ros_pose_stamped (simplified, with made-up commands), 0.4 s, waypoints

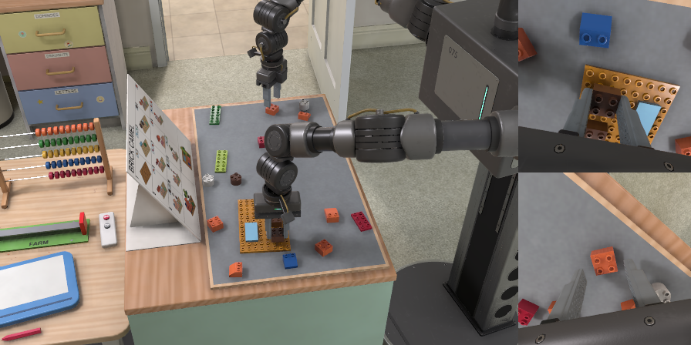R 406 -554 862, 0 0 -100, -78 -62 0, 48. L 595 -15 848, 0 0 -100, 96 -29 0, 31. Base. Camera 1001 1051 2035, -24 -72 -65, -94 34 -2
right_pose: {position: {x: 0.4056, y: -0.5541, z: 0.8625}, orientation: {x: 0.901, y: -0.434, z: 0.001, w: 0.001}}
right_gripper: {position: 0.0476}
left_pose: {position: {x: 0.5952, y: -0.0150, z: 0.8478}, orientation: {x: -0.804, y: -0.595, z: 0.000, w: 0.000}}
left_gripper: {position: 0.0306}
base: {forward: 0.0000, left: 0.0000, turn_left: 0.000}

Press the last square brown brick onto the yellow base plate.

right_pose: {position: {x: 0.4055, y: -0.5539, z: 0.8626}, orientation: {x: 0.901, y: -0.434, z: 0.001, w: 0.001}}
left_pose: {position: {x: 0.5955, y: -0.0155, z: 0.8376}, orientation: {x: -0.804, y: -0.595, z: 0.000, w: 0.000}}
left_gripper: {position: 0.0001}
